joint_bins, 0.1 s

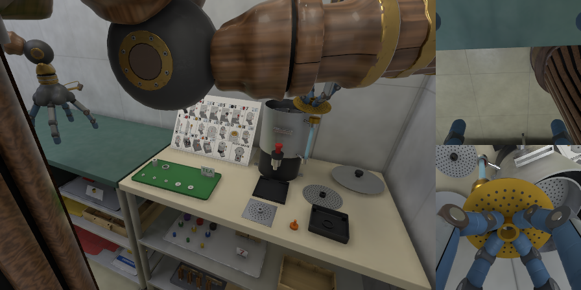R joints 76 95 -80 111 95 -85 12, 644 -424 352, 21 9 -97, 89 40 23, 22, tips 0 -21 178, 21 0 178, 0 20 178, -20 0 178. L joints 102 108 -107 142 -93 65 -9, 355 474 189, 1 1 -100, 68 -74 0, 195, tips 0 110 179, 110 0 179, 0 -110 179, -110 0 179. Torso joints 364. Base. Camera -147 -403 548, 82 34 -46, 39 -92 2

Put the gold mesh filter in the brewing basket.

115 132 126 122 126 125 135 9 128 128 128 128 128 128 128 128 128 128 128 128 128 128 128 128 128 128 128 255 128 128 128 128 128 128 128 128 128 128 128 128 128 128 128 128
